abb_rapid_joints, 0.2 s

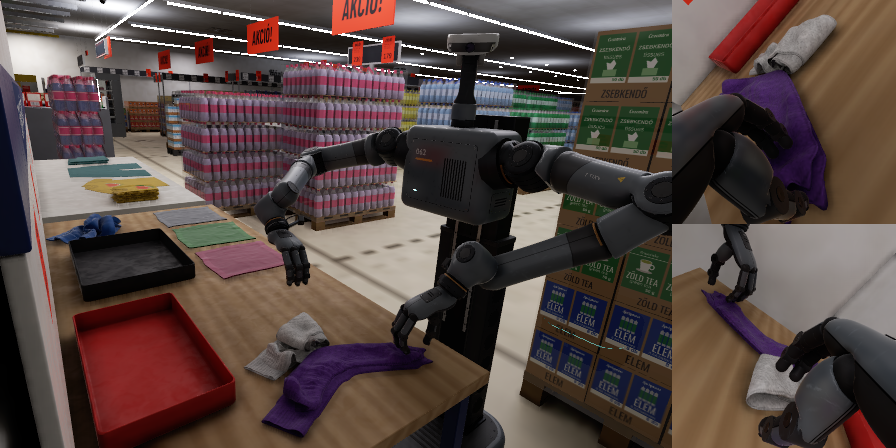R joints 35 70 -47 112 118 -41 -57, 508 -126 102, 7 33 -94, 18 92 34, 50, tips 17 13 123, 27 80 125, 6 80 125, -16 80 121. L joints 33 88 -86 138 -5 -39 83, 392 179 39, 4 -1 -100, -91 40 -4, 47, tips 17 -15 123, 26 -78 125, 6 -79 125, -15 -79 121. Torso joints 671. Base. Camera 1026 654 537, -61 -74 -29, -78 63 4
T_ROB_R: MoveAbsJ [34.6,70.4,-47.2,111.8,117.5,-41.0,-57.5], vmax, fine, tool0;
T_ROB_R: g_MoveTo 50.1;
T_ROB_R: Set_thumb [16.6,13.4,123.3];
T_ROB_R: Set_index [26.6,79.8,124.6];
T_ROB_R: Set_middle [5.6,80.2,124.6];
T_ROB_R: Set_ring [-15.5,80.0,120.9];
T_ROB_L: MoveAbsJ [33.0,88.2,-86.1,138.3,-5.1,-39.2,83.3], vmax, fine, tool0;
T_ROB_L: g_MoveTo 47.0;
T_ROB_L: Set_thumb [16.7,-15.2,123.5];
T_ROB_L: Set_index [26.4,-78.4,124.6];
T_ROB_L: Set_middle [5.6,-79.1,124.7];
T_ROB_L: Set_ring [-15.5,-79.4,121.1];
Set_torso [671.0];
Set_base [0.0,0.0,0.0];

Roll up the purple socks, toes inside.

T_ROB_R: MoveAbsJ [34.6,70.4,-47.2,111.8,117.6,-41.0,-57.5], vmax, fine, tool0;
T_ROB_R: g_MoveTo 50.5;
T_ROB_R: Set_thumb [16.6,13.1,123.3];
T_ROB_R: Set_index [26.2,80.1,124.6];
T_ROB_R: Set_middle [5.6,80.3,124.6];
T_ROB_R: Set_ring [-15.2,80.2,120.9];
T_ROB_L: MoveAbsJ [32.0,86.8,-86.1,136.9,-6.2,-39.0,83.7], vmax, fine, tool0;
T_ROB_L: g_MoveTo 48.5;
T_ROB_L: Set_thumb [16.8,-14.2,123.5];
T_ROB_L: Set_index [26.6,-78.5,124.6];
T_ROB_L: Set_middle [5.6,-79.7,124.6];
T_ROB_L: Set_ring [-15.6,-79.2,121.1];
